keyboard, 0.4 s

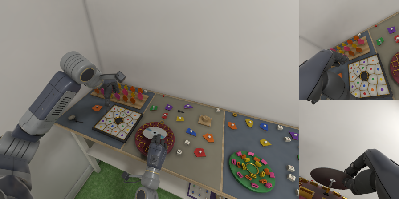R 31 579 383, 21 31 93, 14 -95 28, 0, tips 15 40 124, 24 50 126, 6 52 125, -10 43 56, -22 42 51. L -160 391 451, 0 100 0, -14 0 -99, 96, tips 15 12 123, 21 -106 124, 4 -106 125, -13 -107 122, -28 -104 102. Base. Camera 1441, 0 66 75, 100 1 0

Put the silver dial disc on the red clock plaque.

R> f14 s1 k3 j1
